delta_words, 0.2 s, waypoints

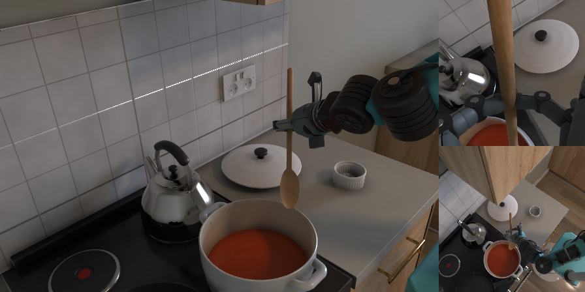R 127 403 751, -37 56 74, 93 23 29, 5, tips 0 -12 107, 19 73 119, 0 7 109, -19 65 122. Camera 693, -3 50 86, 100 5 0

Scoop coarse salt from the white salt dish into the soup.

R right 35 up 3 away 43 tipaway 1 cw 5 tipright 3 close 5t500515490i500502499m500475479r500500500
